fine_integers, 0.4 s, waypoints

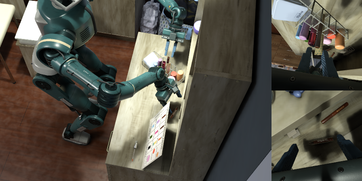R 584 -200 79, 50 -16 -85, -34 -94 -3, 90. L 520 51 126, -7 -68 -73, 100 -9 -1, 24. Base. Camera 556 -1139 1722, -9 51 -86, 98 18 1
58382,-19978,7858,29114,-5267,8282,9000,51990,5097,12631,18691,17084,-7517,2374,0,0,0

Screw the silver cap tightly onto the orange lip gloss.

59325,-20968,7444,28499,-5261,9107,9000,51975,5088,12620,18691,17084,-7524,2374,0,6,2
